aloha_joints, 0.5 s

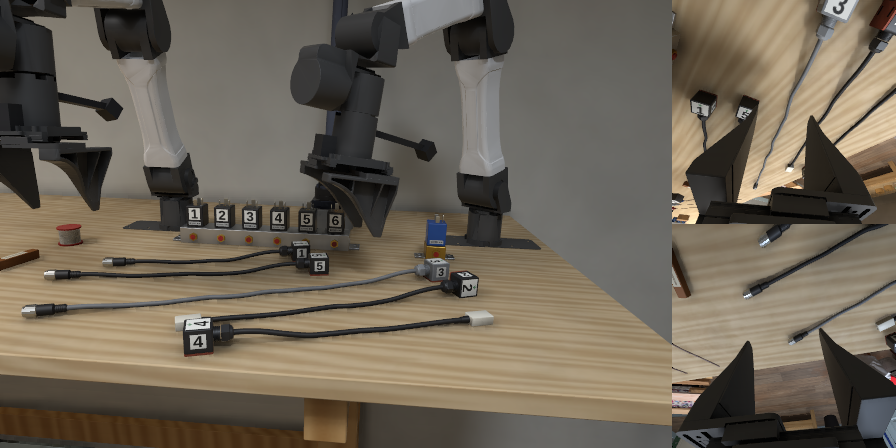R joints 1 22 78 77 89 0, 398 -294 119, 4 1 -100, 0 100 1, 75. L joints 44 13 97 61 88 -18, 300 82 83, 8 -12 -99, 88 48 1, 56. Camera 937 87 239, -97 -8 -24, -9 100 3
[0.761, 0.231, 1.701, 1.069, 1.537, -0.311, 0.75, 0.010, 0.385, 1.364, 1.349, 1.559, 0.007, 1.00]

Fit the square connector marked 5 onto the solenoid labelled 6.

[0.943, 0.292, 1.676, 0.985, 1.529, -0.413, 0.75, 0.010, 0.385, 1.364, 1.349, 1.559, 0.007, 1.00]
